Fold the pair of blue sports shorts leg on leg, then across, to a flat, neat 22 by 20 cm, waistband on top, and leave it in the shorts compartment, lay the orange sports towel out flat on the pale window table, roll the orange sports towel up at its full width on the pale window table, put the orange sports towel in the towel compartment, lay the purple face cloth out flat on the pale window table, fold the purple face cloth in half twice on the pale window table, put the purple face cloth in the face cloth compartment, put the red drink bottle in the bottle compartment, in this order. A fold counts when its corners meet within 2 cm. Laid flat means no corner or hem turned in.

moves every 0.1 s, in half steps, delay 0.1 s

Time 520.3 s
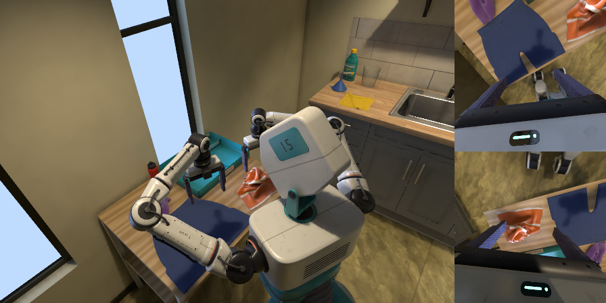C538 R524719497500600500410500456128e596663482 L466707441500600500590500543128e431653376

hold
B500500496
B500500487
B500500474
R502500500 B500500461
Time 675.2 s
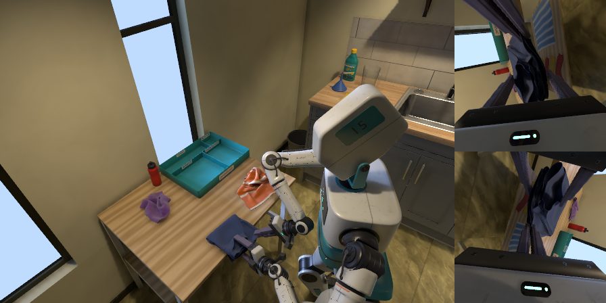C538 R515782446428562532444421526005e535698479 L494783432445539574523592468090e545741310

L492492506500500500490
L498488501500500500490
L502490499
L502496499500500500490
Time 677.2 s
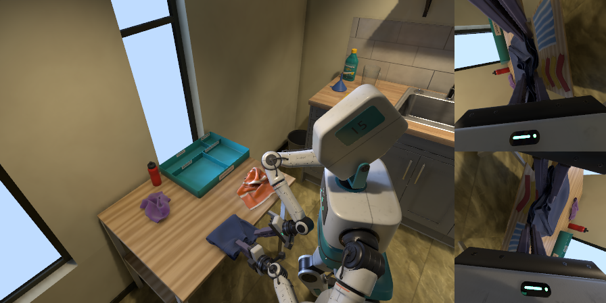C538 R515782446428562532444421526005e535698479 L494782433445539574523592469012e545741310

L500500500500500500494
L500500500500500500494
L500502500500500500495
L500502500500500500495
R497488503 L498492501497498497500
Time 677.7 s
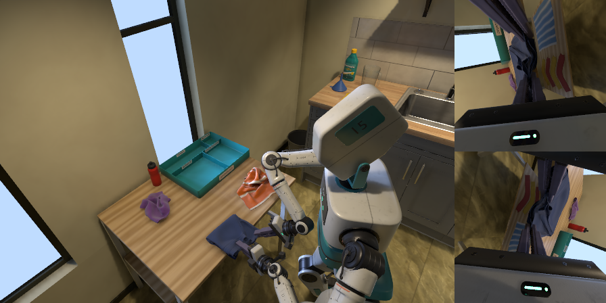C538 R515782446428562532444421526005e535698479 L494782433445539574523592469009e545741310

R492468508500498498500 L493476504493498494500
R489456512499496498500 L492464506492498492500
R489456514499496498500 L490462508492496492500
R489456514499498498500 L490462508492496492500e460466515
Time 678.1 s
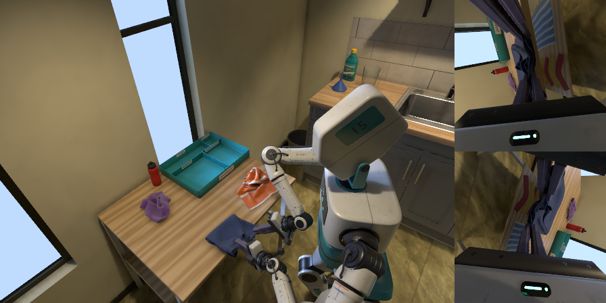C538 R514776447428562531443422525005e536693483 L493777433446544572527590466009e540736311

R486458515499498498500 L490462510494498492500e460464515
R484460515499498498500 L487464511494498492500
R482458516497500495500e516454537 L487466511492500490500
R482458516497500495500 L485464513492500490500
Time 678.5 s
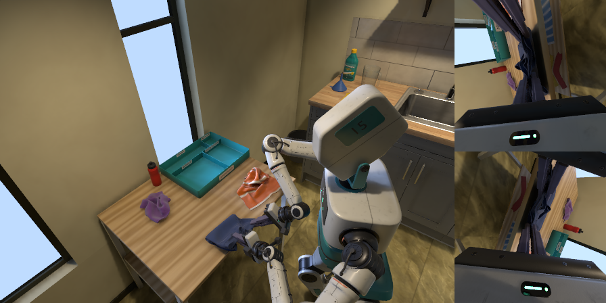C538 R511767450429564528441423525005e538684491 L490769435447551568533586462009e531729315

R480460516497500497500 L482466514492500490500
R479462518497500497500 L482468516490500491500
R479462520497500495500 L482466516492500492500
R479462520497500495500 L482466516492500492500
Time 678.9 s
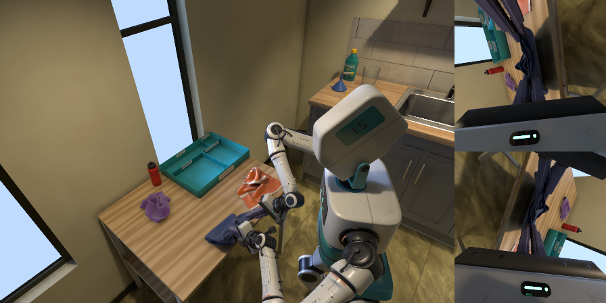C538 R507758454431567527438426528005e542675500 L487762439452559564540580456009e523721320

R479462518497500495500 L482466514492500490500
R479462518495500497500 L482464514492500490500
R477462519495500497500 L482464514492500492500
R477462521497500495500 L482466514491500494500
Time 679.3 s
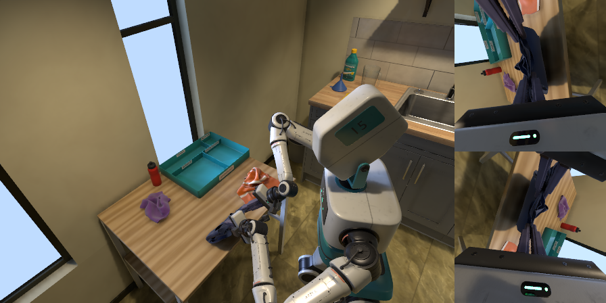C538 R502750458434571524436429530005e548669509 L483754442456566561545575451009e518714326

R477462521497500495500 L482466514494500492500
R479462520497500495500 L482464514494500492500
R479460518497502497500e526478522 L484464515494500492500
R482460516497502497500 L487462511494500492500
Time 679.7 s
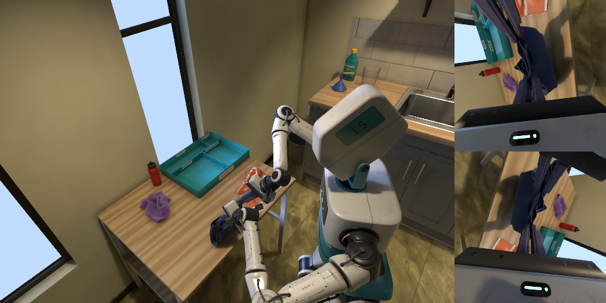C538 R497741463436574522433433532005e555665517 L479747446460572557549569447009e513707333

R485458513497500495500 L490460508493500494500
R487458511 L490458508495500497500
R489458512499500498500 L490458508
R491456510 L490456508499498498500
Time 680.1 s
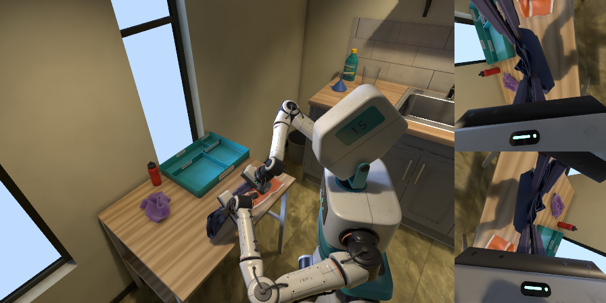C538 R493732466438576520431435533005e560661520 L476738448464576553552564444009e511701339

R492454508499500498500 L492454506
R492452506 L493452504499500498500
R495452505 L493452504
R497466503500502498500 L497464503498500500500
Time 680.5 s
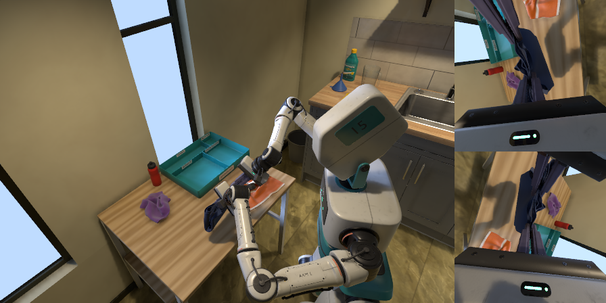C538 R491722468439577519430437534005e563658522 L474728449465577553554563444009e510695342

R500484502e506490499 L500484500
R500496500500500500500e506492501
hold
hold
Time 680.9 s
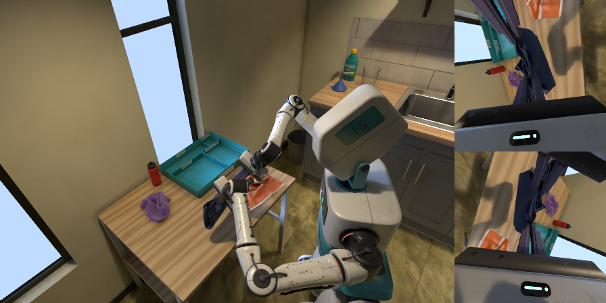C538 R491717468440578519430438535005e565656522 L474723450465578552554562443009e510693344

hold
hold
hold
hold
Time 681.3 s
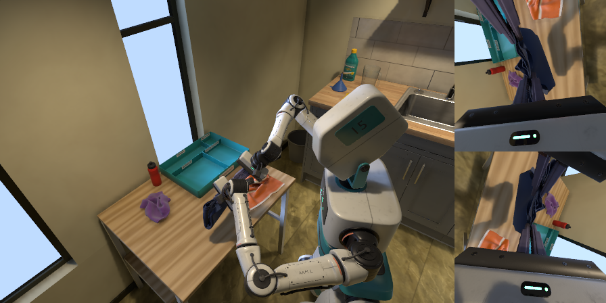C538 R491717468440578519430437535005e565656522 L474723450465578552554562443009e510693344

hold
hold
hold
hold
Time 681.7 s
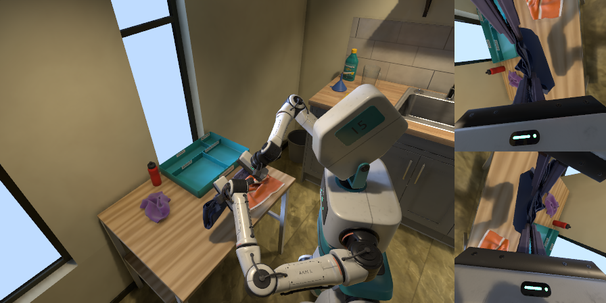C538 R491717468440578519430437535005e565656522 L474723450465578552554562443009e510693344

hold
hold
B504500494
B513500481
R497502503 B524499466
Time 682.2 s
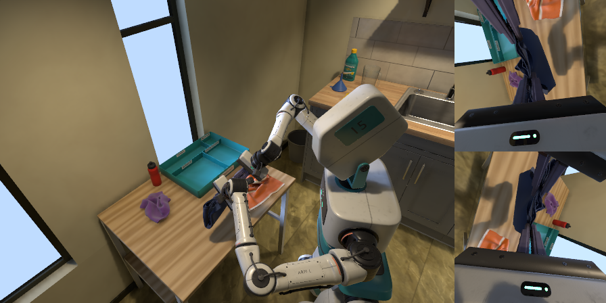C538 R491717470440577520431437535005e565656522 L474723452466578553553562443009e509693345

R497504505 L497504505 B534498453
B541498442
B546498434
R501500502 B548497431
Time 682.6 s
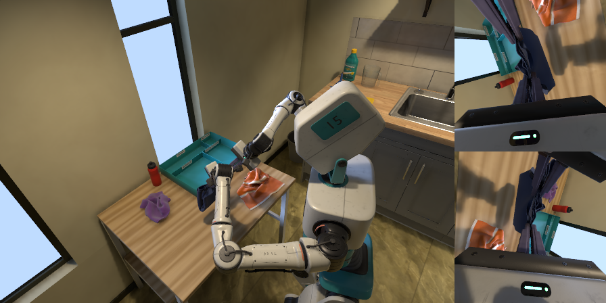C538 R486717493444578529437437546005e567656532 L466723478475578557544562435009e487693364

B548497431
L502498500 B545497434
B541497441
B534498452
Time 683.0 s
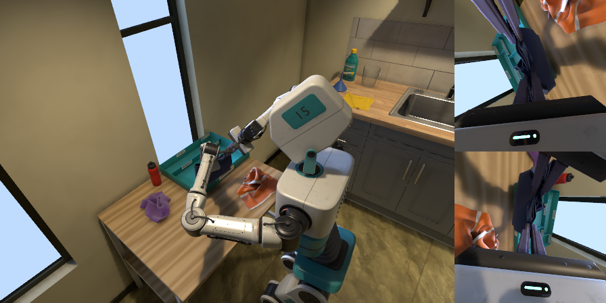C538 R485717524451578540448438558005e573656546 L463723514487578561530562427009e459693398

R500498498 B525499464
B514500478
L499496496
R501498496
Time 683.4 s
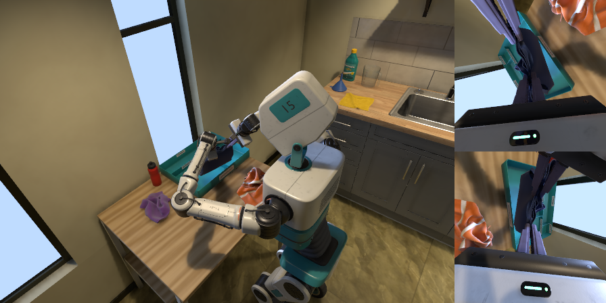C538 R487717539456578544454438563005e578656553 L464723531493578562522562425009e447692420

L499498496
hold
R500500502
hold
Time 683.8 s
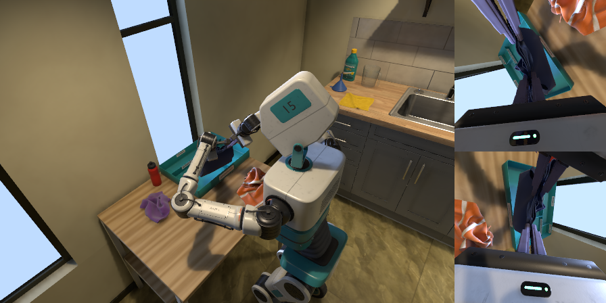C538 R487717538455578544453437563005e577656552 L464723529493578562523562425009e447693419

hold
hold
R500500500 L500500500
hold
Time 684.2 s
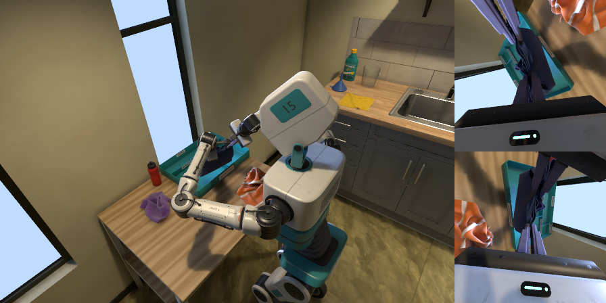C538 R487717538455578544453437563005e577656552 L464723529493578562523562425009e447693419

hold
hold
hold
hold
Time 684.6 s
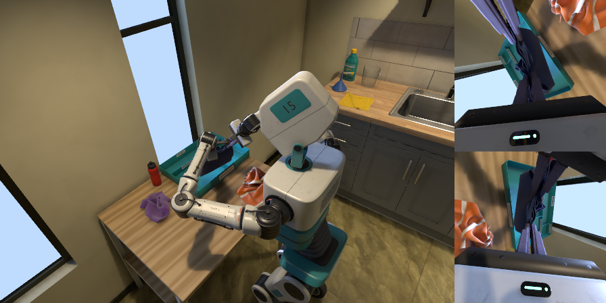C538 R487717538455578544453437563005e577656552 L464723530493578562523562425009e447693419

hold
hold
hold
hold
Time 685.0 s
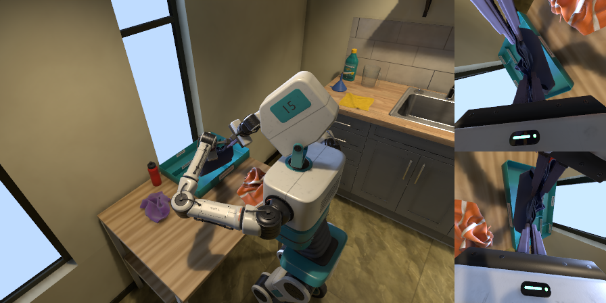C538 R487717538455578544453437563005e577656552 L464723530493578562523562425009e447693419

hold
hold
R488498497500494500500 L489498493500492500500
R477496495502486500500 L478496489502486500500
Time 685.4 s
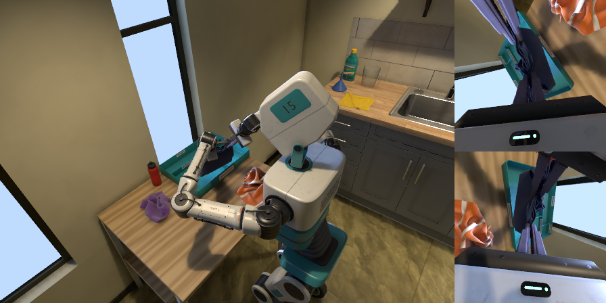C538 R487717538455578544453437562005e577656552 L464723529492578562523562425009e447693419

R470496497501482502500 L474494488501484502500
R469496501501482502500 L474496488501482502500
R470496505501484502500 L478496491501482502500
R470496507501484502500 L479496491502484500500
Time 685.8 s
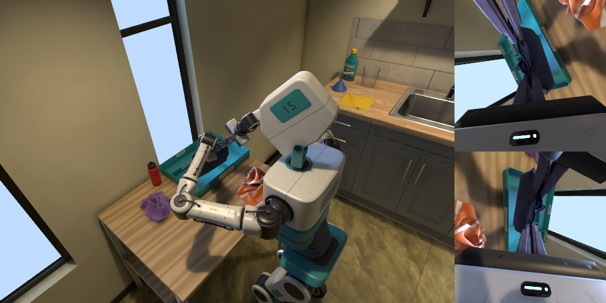C538 R480716537449577539446436555005e577658553 L458722527483577562532564430009e447692417

R471498510501482502500 L479498491502484500500
R471500512501482502500 L481500494501484502500
R471500518501486502500 L479498501501486502500
R470500524502490500500 L477500509500490502500
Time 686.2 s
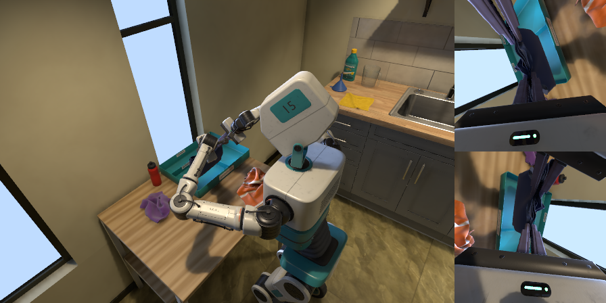C538 R474716540443576533440435547005e577661555 L454722525475576560540565435009e447692416

R466500533502492500500 L473500518500492502500
R464502539501492502500 L471500528502490500500
R465502543503492503500 L469502536502490500500
R464500547504492501500e493510503 L468502542501492502500
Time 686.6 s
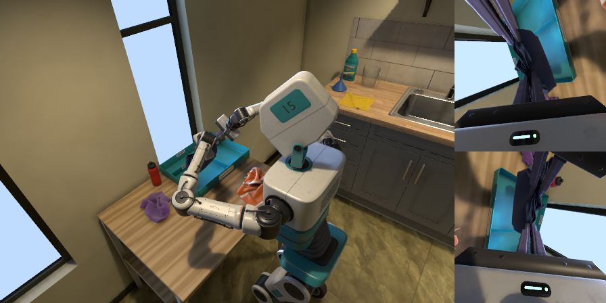C538 R466716547440575529438434542005e576664556 L447722531470575559544565439009e448691420

R462502549502492500500e490508500 L465502545501490502500
R462504549501492502500 L463502545503490503500
R463504545501492502500 L464504541503492503500
R464502541501492502500 L466504539501492502500
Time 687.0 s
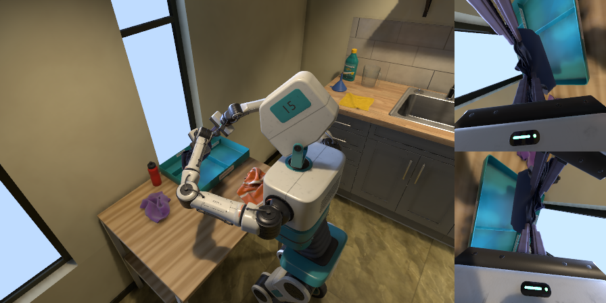C538 R457717558438574526435433537005e573667556 L440723540466574557548566442009e451691429

R464506539502494500500 L467508536
R465512537502496500500 L468512534502496500500
R465518535 L466518531502496500500
R465522535501498502500 L466522533502496500500
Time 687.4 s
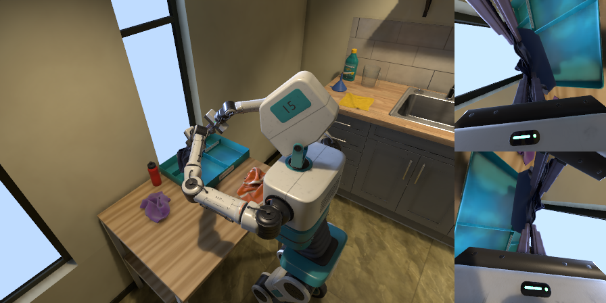C538 R449719566437574523434433534005e568672556 L432725548463574556550567445009e455691436

R466524533 L466524533
R468524532502498500500 L468524532500498502500
R481516518 L481516518
L495506505502498500500
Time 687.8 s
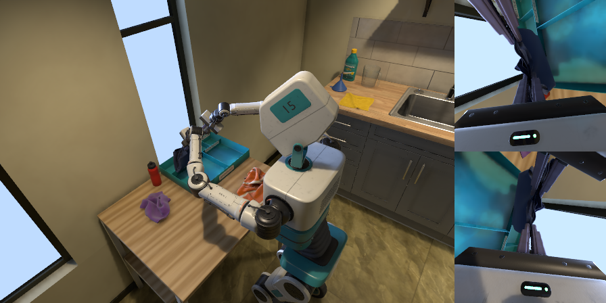C538 R442725573436574522433433532005e561677554 L425730555462574555551567445009e460693443

R500498500
hold
hold
hold
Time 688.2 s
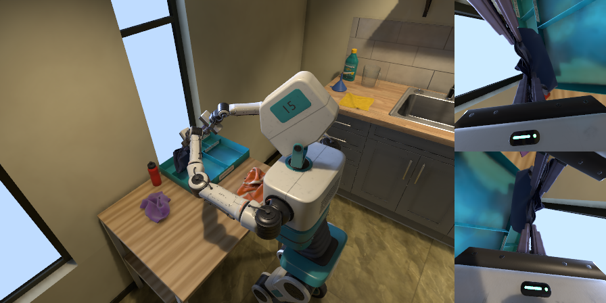C538 R442725573436574523434432532005e560677553 L425731555461574556551567446009e461694444

hold
hold
hold
hold
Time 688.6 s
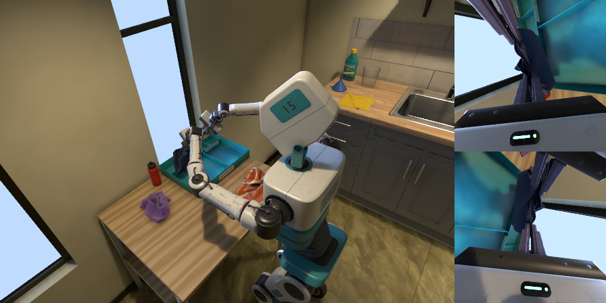C538 R442725573436574523434432532005e560678553 L425731555461574556551567446009e461694444

hold
hold
hold
hold
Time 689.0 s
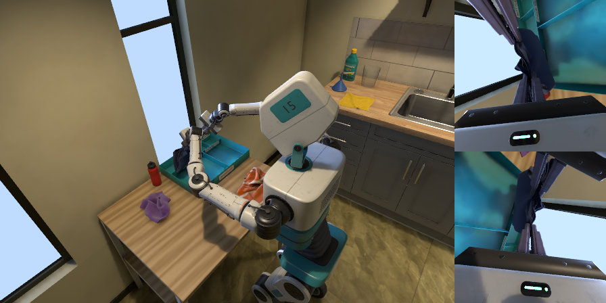C538 R442725573436574523434432532005e560677553 L425731555462574556551567446009e461694444

hold
hold
hold
hold
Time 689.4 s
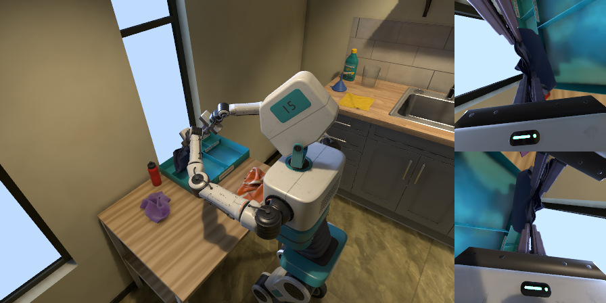C538 R442725573436574523434432532005e560677553 L425731555462574556551567446009e461694444

hold
hold
hold
hold
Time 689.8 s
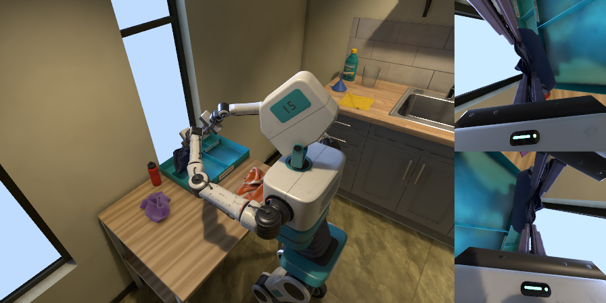C538 R442725573436574523434432532005e560677553 L425731555462574556551567446009e461694444

hold
hold
hold
hold
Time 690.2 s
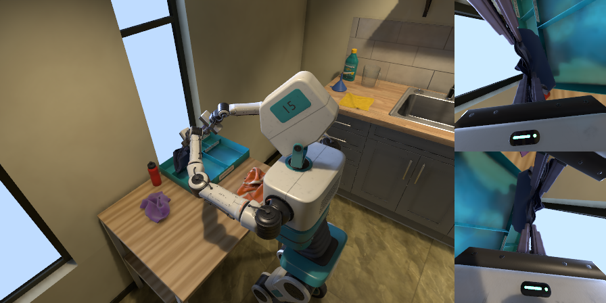C538 R442725573436574523434432532005e560677553 L425731555462574556551567446009e461694444

R500514500500498500500 L498514500
R498528500 L498528500e497508497
R496534499 L496536499
R498534500 L499534498
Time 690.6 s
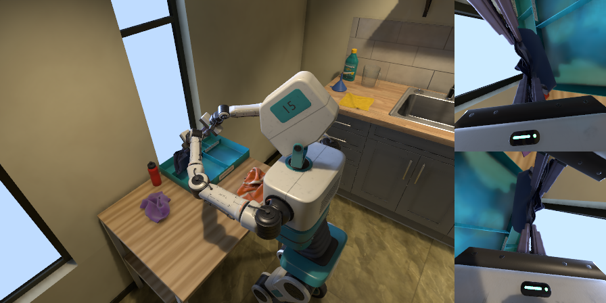C538 R442729573436574522433433532005e560679554 L425735555461574556551567446009e460695444

R500534498 L500532498498500500500
R500532500 L500532498
R502532499 L500532498500500500500
R505532495500500502500 L503534497502500500500
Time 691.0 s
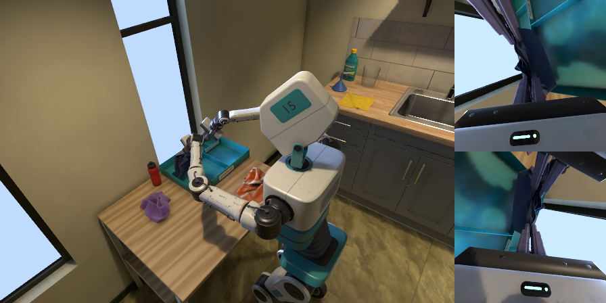C538 R441736573436574522433433532005e560682554 L425742555462574555551567445009e460698443

R508532492501500502500 L506530493501500502500
R510530490 L508528492501500502500
R513528487502500500500 L507526489
R514524485501500502500 L511524488502500500500
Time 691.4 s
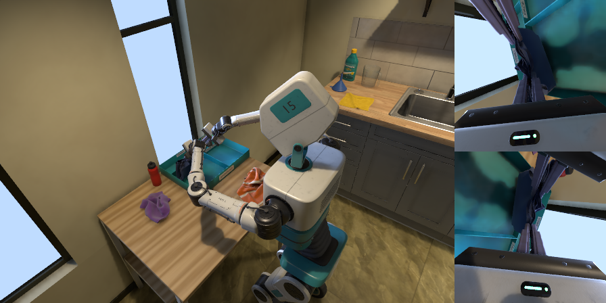C538 R443743571435573523434431531005e561685556 L426749553461573556550568446009e459703441

R516522483e513498507 L513520487501500502500
R521520482502500500500 L516516485501500502500
R521518480501498502500 L516516483
R521520480501498502500 L516518483501500502500
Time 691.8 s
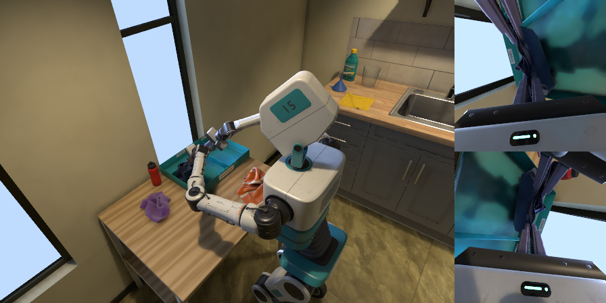C538 R447748567434571524435430530005e565685557 L429754550460572557549569447009e457706437

R521522482 L516518485503500503500
R519522482502500500500 L515520487
R518524484 L515520487503500503500e493508486
R518526486 L513520489505500505500
